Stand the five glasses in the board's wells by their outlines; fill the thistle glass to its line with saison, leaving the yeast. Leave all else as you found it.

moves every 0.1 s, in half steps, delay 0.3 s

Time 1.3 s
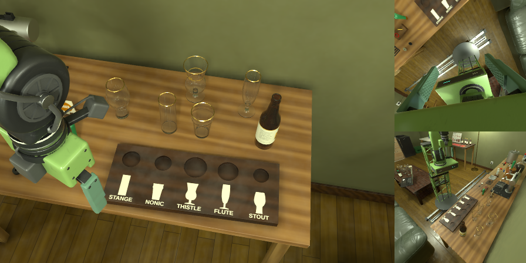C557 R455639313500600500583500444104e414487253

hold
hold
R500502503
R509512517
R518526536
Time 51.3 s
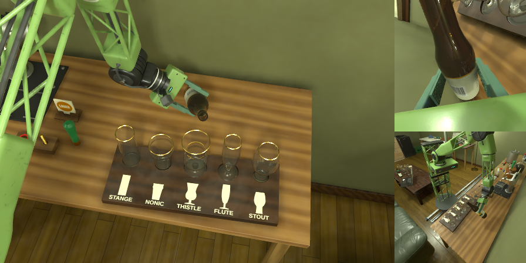C557 R507730425579561495446566447060e449582393

hold
R500498500500500500500
hold
hold
hold
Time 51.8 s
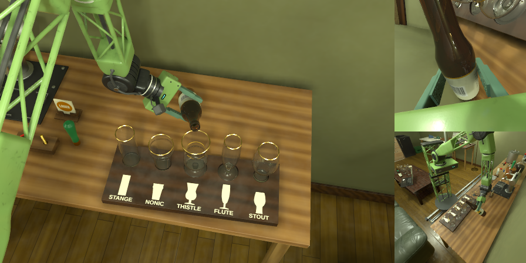C557 R504732421578563497444568453060e447581393

hold
R499492504510498501500
R497486509520498502500
R499482507524500504500
R499484507523500502500
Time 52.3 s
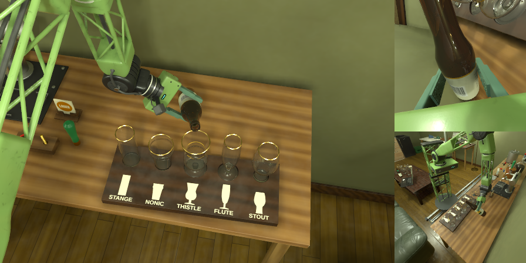C557 R504732421578563498443568454060e447581393

R499482507521500501500
R497482506520500502500
R499484504517500502500
R499490501511500500500
R497492503508500500500
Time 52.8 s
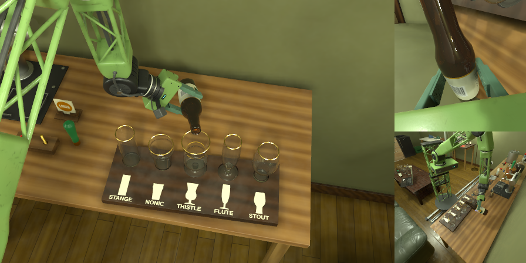C557 R504728424576564512442575469060e448575390

R497492503507500501500
R500492500
R500494500503500500500
hold
R500496500
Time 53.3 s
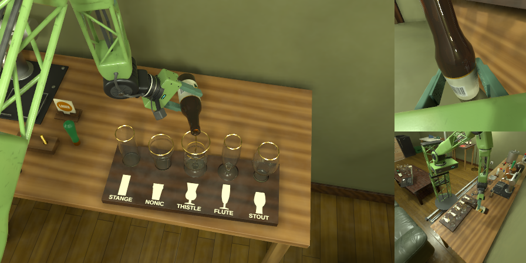C557 R503726424575564518441577476060e449573388

R500496500503500500500
hold
hold
R499496501501500499500
hold
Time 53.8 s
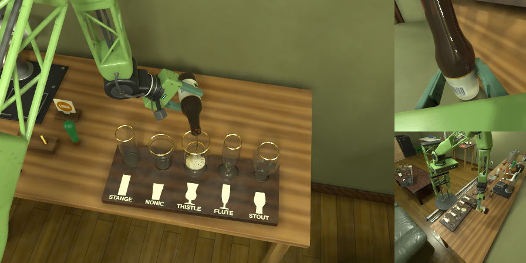C557 R504725424575563519441577477060e449572388

R499496499503500500500
R499496499
hold
R500496500
R500496500503500500500
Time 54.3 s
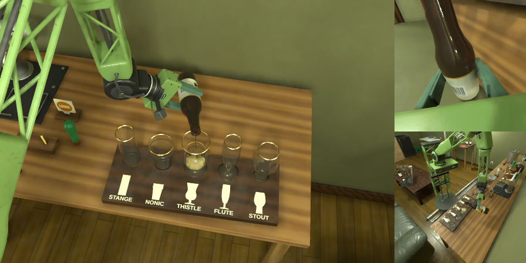C557 R504725424575563520441577478060e449572388

hold
hold
R499496501
hold
R500496500503500500500
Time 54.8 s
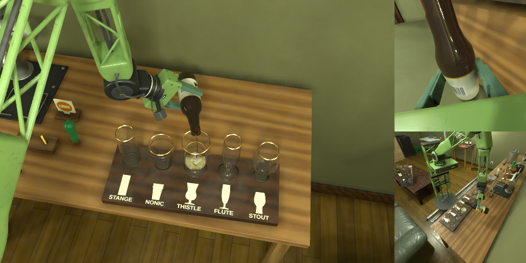C557 R504725424575563520440577479060e449572388

R500496500
hold
hold
R499496499
R499496499503500500500
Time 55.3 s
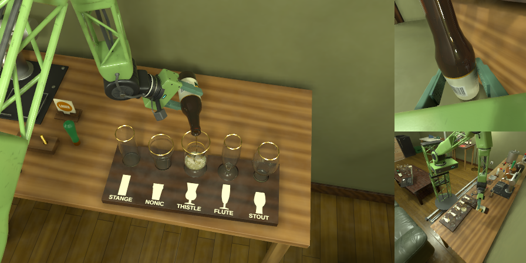C557 R504725425575563521440578479060e449572387

hold
R500496500
hold
hold
R500496500503500500500
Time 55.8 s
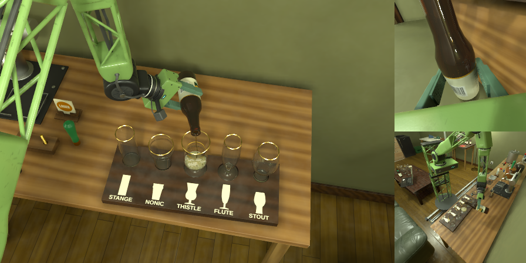C557 R503724425575563522440578480060e449571387

hold
hold
R499496501
hold
R500496500503500500500
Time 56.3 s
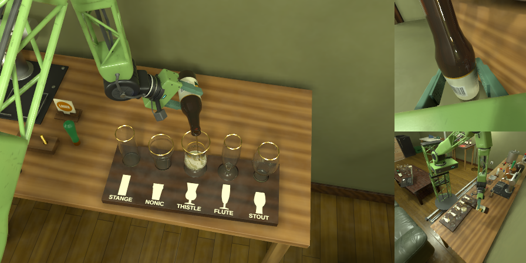C557 R504724425575563522440578481060e450571387

hold
hold
hold
R499496501501500499500
hold
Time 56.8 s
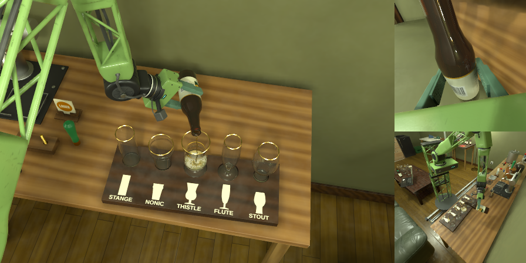C557 R504724425574563523440578482060e450571387

hold
R499496499503500500500
hold
hold
hold
